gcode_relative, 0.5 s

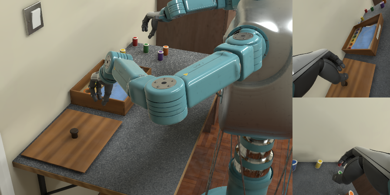R 584 -344 152, 35 0 -94, 72 -64 27, 40, tips 15 19 124, 21 74 126, 4 74 125. L 513 266 152, 10 0 -99, -85 51 -9, 18, tips 15 -31 124, 21 -64 125, 4 -64 125. Base. Camera -25 1235 845, 31 -79 -53, -93 -37 1

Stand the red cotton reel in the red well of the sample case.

T1 G91 G1 X0.0 Y0.0 Z0.0 A0.0 B0.0 C0.0 S40.5
T2 G91 G1 X0.0 Y0.0 Z0.0 A0.0 B0.0 C0.0 S18.7
M100 (base) 0.0 13.8 0.0
